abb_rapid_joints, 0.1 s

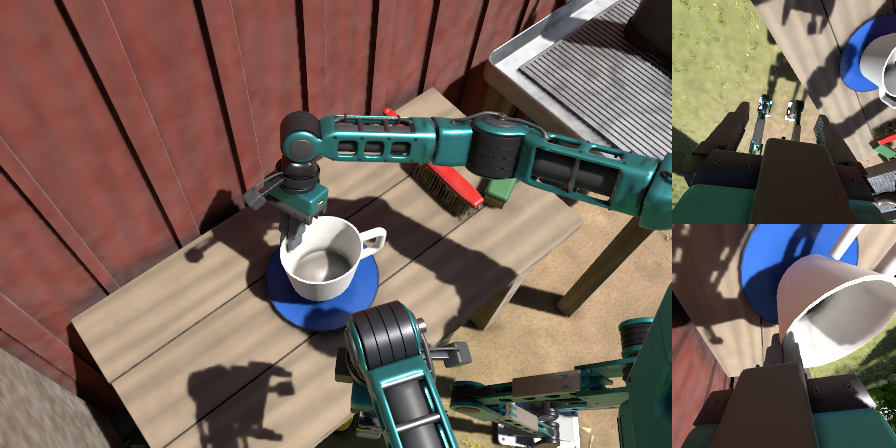R joints 72 27 -54 43 79 -88 129, 627 -247 129, 8 35 -94, -88 47 10, 6. L joints 107 16 -95 82 -74 92 -114, 472 29 271, 0 0 -100, 0 -100 0, 94. Torso joints 11. Camera 497 222 1050, 5 -48 -87, -99 -12 0
T_ROB_R: MoveAbsJ [72.2,27.0,-54.5,42.7,78.5,-87.9,129.0], vmax, fine, tool0;
T_ROB_R: g_MoveTo 6.3;
T_ROB_L: MoveAbsJ [106.9,15.8,-95.1,82.4,-73.8,91.8,-113.9], vmax, fine, tool0;
T_ROB_L: g_MoveTo 94.0;
Set_torso [11.3];

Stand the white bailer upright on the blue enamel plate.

T_ROB_R: MoveAbsJ [71.2,26.3,-54.2,40.9,78.4,-86.7,127.6], vmax, fine, tool0;
T_ROB_R: g_MoveTo 0.0;
